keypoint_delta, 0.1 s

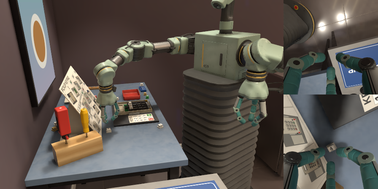R -180 513 1052, -3 99 12, 68 11 -72, 26, tips 0 -21 146, 18 11 146, -18 10 146. L 366 398 767, 0 100 0, 40 0 -92, 25, tips 0 20 147, 18 -10 147, -18 -10 147. Base. Camera 1446, -1 35 94, 100 4 0

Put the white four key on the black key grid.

R500521499498500503503501496t500498500i502501500m497502500 L500500500498500504502500496t500500500i500500500m501500500 B500500500
